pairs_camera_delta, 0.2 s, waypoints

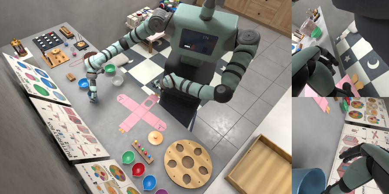R -338 -8 1096, -42 65 63, 35 76 -55, 75, tips 13 -5 105, 18 83 106, 4 83 106. L 80 -50 1199, -1 59 81, 76 53 -37, 27, tips 13 -12 90, 13 -67 91, 5 -37 62. Base. Camera 992, 2 -59 -81

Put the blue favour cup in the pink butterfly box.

R: position x=+12 y=-23 z=+0 rotation rx=+0.0 ry=+0.1 rz=-0.1 grip=+2 thumb thumb_x=+0 thumb_y=-1 thumb_z=+0 index index_x=+0 index_y=+1 index_z=+0 middle middle_x=+0 middle_y=+2 middle_z=+0 | L: position x=+0 y=+0 z=+0 grip=+1 thumb thumb_x=-1 thumb_y=+0 thumb_z=+0 index index_x=+0 index_y=+0 index_z=+0 middle middle_x=+0 middle_y=+0 middle_z=+0
